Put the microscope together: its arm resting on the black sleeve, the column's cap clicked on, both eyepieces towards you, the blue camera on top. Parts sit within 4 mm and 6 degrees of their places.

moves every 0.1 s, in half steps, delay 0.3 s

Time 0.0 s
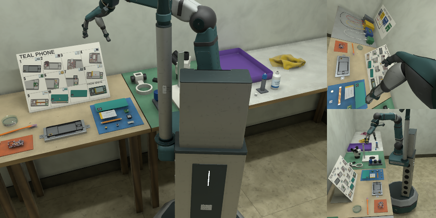C534 R427630584500600499409500542096t515488623i521606624m504606625e533599541

hold
B500500502
B500500508
B500500517
B500500526
R500500498 B499500534
B499500542
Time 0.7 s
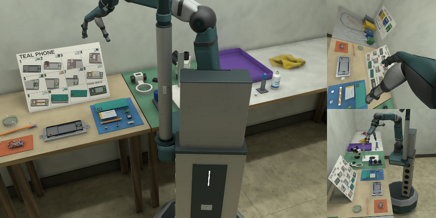C534 R426630583500600499409500541096t515488623i521606624m504606625e533599541

B499500549
B500500556
R500500500 B499500562
B499500568
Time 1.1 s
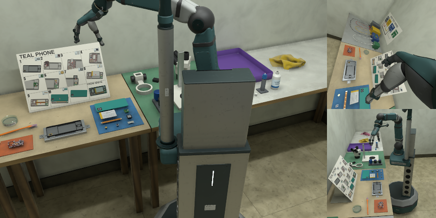C534 R420630570500600499405500531096t515488623i521606624m504606625e531599540

B499500573
B499500578
R500500500 B499500582
B499500585
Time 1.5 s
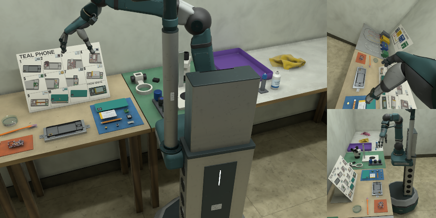C534 R413630546500600499401500513096t515488623i521606624m504606625e528599537

B499500586
B499500587
B499500588
B499500588
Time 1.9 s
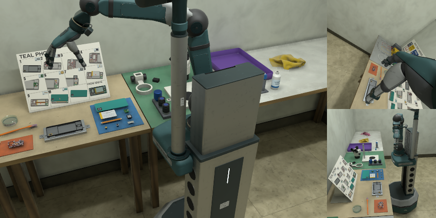C534 R411630515500600499401500489096t515488623i521606624m504606625e525599533

B498500586
B498500584
B499500581
B499500577
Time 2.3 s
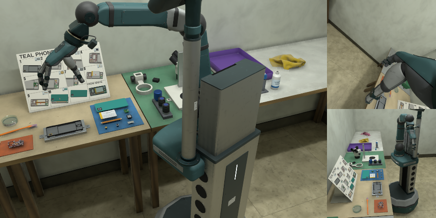C534 R416630482500600499406500465096t515488623i521606624m504606625e523599528

B499500572
B499500567
B499500560
B499500554
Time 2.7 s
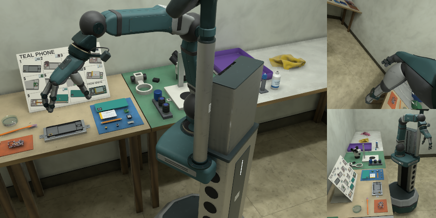C534 R429630454501600499417500445096t515488623i521606624m504606625e522599523

B500500547
B500500539
R498500502 B500500531
B499500523
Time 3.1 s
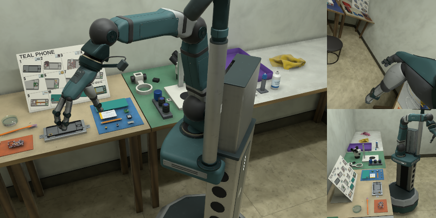C534 R442630435501600499427500431096t515488623i521606624m504606625e522599519

B499500515
R498500502
B491500501
B475500499
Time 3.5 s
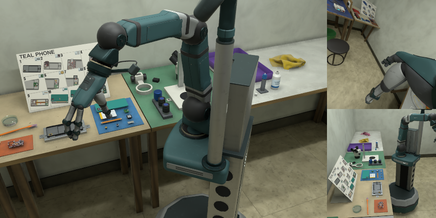C534 R449630427501600500433500425096t515488623i521606624m504606625e522599517

B459500500
B450500501
B450500501
B457500501
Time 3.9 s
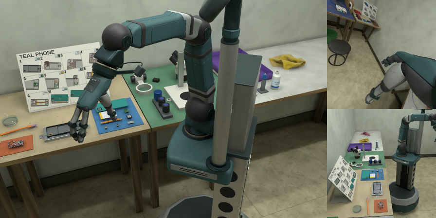C534 R455630425501600499434500425096t515488623i521606624m504606625e526599515

B471500501
B487500499
B499500491
R496500501 B503500478
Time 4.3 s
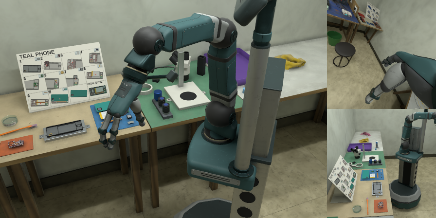C534 R474630418500600500434500425096t515488623i521606624m504606625e545599508

R500498500 B503500463
B502500450
R500500502 B503500439
R498500502 B504500430
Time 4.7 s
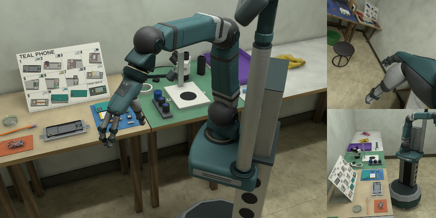C534 R471630421501600500431500428096t515488623i521606624m504606625e547599508

R498500502 B505500425
B505500421
B504500421
B504500423
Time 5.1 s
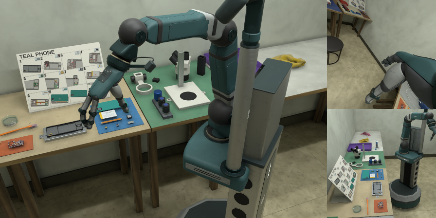C534 R456630441500600500419500441096t515488623i521606624m504606625e546599512

B504500428
B504500435
B503500446
B503500458
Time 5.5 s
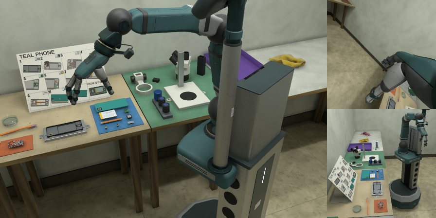C534 R442630468500600499408500460096t515488623i521606624m504606625e545599517

B502500471
R500500500 B501500485
R502500498
hold
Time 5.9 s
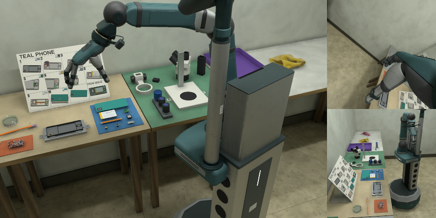C534 R436630488500600499403500474096t515488623i521606624m504606625e546599522

R500500500
hold
hold
R493502517500506498500t500508501i500493501m500492500
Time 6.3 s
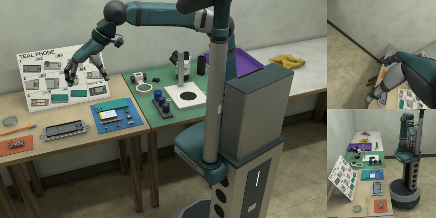C534 R435630490500600499403500476096t515488623i521606624m504606625e546599523

R484506539500512498500t500512501i500488501m500488500
R471510568497520496500t500514501i500487501m500488500
R464512587497526494500t500512500i500489500m500488500
R459514602497530492500t500501500i500499500m500499500
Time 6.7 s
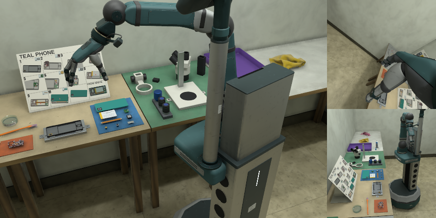C534 R434630492501600499402501478093t515493624i521600625m504601625e545599523

R458516611497530492500t500509500i500495500m500497500
R461516616497532494500t500505500m500495500
R468518621497532494500t500504500i500497500m500495500
R474518622497532494500i500501500m500499500
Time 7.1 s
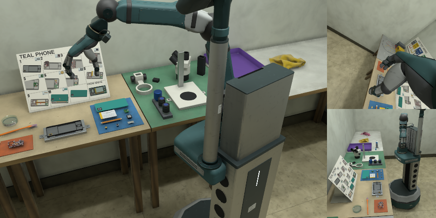C534 R427633509505600496400505497072t515504625i521590626m504591625e540599523

R481518623497530494500t500511499i500493499m500497499
R486518622497530494500t499500500i500498500m500498500
R491518623495530495500t500507500i500495500m500495500
R495520623495530495500t500495500i500502500m500499500
